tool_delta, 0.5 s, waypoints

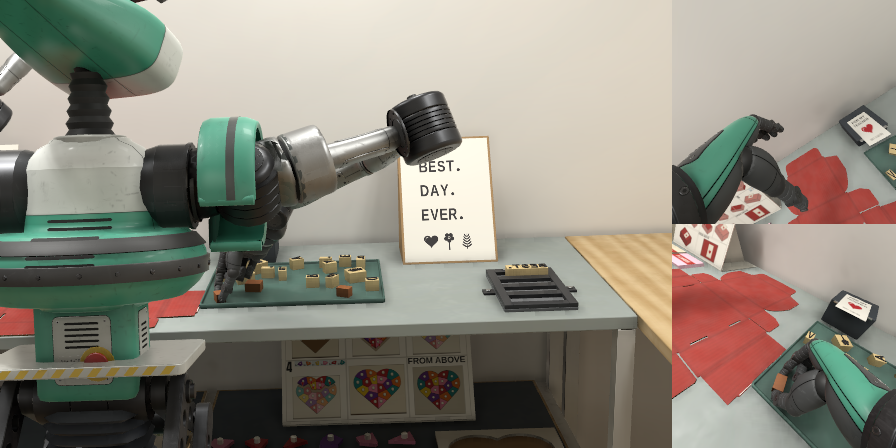R -237 529 1600, -38 91 -15, -35 1 94, 12, tips 15 27 124, 15 64 125, 6 43 74, -10 41 65, -22 39 59. L -406 150 1786, 0 100 0, -1 0 -100, 96, tips 15 12 123, 21 -106 124, 4 -106 125, -13 -107 122, -28 -104 102. Base. Camera 551, -1 25 97, 100 4 0

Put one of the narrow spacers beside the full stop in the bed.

R508499476500500500488t501513497i502486496m500500494r500500495l501500495 L500500500
